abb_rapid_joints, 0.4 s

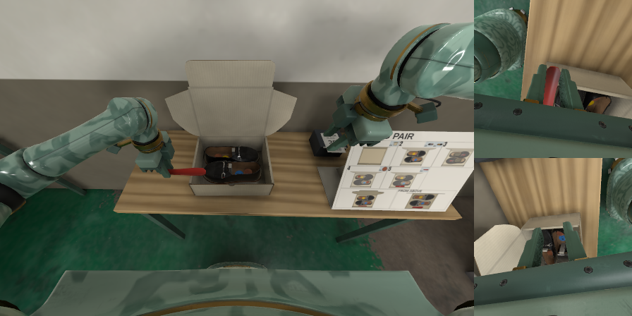R joints 111 62 -94 131 120 -102 10, 410 -238 1085, 25 5 -97, -97 -1 -25, 30. L joints 59 48 -59 118 118 -129 17, 404 221 949, -3 -1 -100, 100 -1 -3, 20. Torso joints 350. Base. Head 0 53. Camera 136 0 1377, 60 0 -80, 0 -100 0
T_ROB_R: MoveAbsJ [110.8,62.3,-94.1,130.8,120.1,-101.8,9.5], vmax, fine, tool0;
T_ROB_R: g_MoveTo 30.4;
T_ROB_L: MoveAbsJ [59.4,48.2,-58.9,118.3,118.0,-129.1,17.2], vmax, fine, tool0;
T_ROB_L: g_MoveTo 20.2;
Set_torso [349.6];
Set_base [0.0,0.0,0.0];
Set_head [0.0,53.4];

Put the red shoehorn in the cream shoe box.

T_ROB_R: MoveAbsJ [110.8,62.4,-94.0,130.8,120.2,-101.8,9.4], vmax, fine, tool0;
T_ROB_L: MoveAbsJ [66.2,31.4,-66.5,106.7,119.6,-132.9,27.3], vmax, fine, tool0;
T_ROB_L: g_MoveTo 0.0;
Set_base [-0.1,0.0,0.0];
